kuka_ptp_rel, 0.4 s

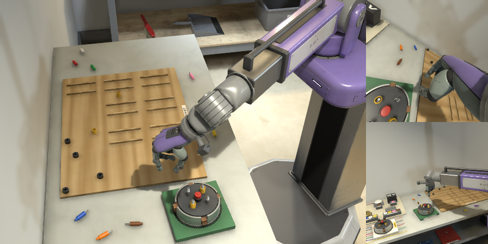R joints -24 88 110 -32 -69 63, 691 194 985, 0 0 -100, 84 -54 0, 12, tips 15 26 122, 16 69 122, 7 36 86, -8 32 78, -18 32 70. Torso joints 705. Base. Camera 997 916 1847, -32 -67 -67, -90 43 0

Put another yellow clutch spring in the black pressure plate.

PTP_REL {A1 11.17, A2 0.05, A3 -1.3, A4 4.58, A5 6.09, A6 -11.52}
GRIP(11.1)
